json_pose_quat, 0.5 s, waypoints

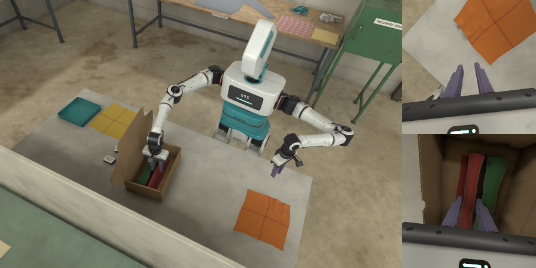R 632 -265 58, 0 0 -100, 23 -97 0, 36. L 388 323 177, 0 0 -100, 91 -42 0, 30. Base. Camera 1275 281 1327, -59 -28 -75, -49 87 7
{"right": {"position": [0.632, -0.265, 0.058], "rotation": [0.001, -0.993, -0.116, -0.001], "gripper": 0.036}, "left": {"position": [0.388, 0.323, 0.177], "rotation": [0.000, 0.844, 0.537, 0.003], "gripper": 0.030}, "base": [0.000, 0.000, 0.000]}

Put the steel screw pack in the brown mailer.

{"right": {"position": [0.622, -0.250, 0.142], "rotation": [0.003, -0.993, -0.115, -0.011]}}
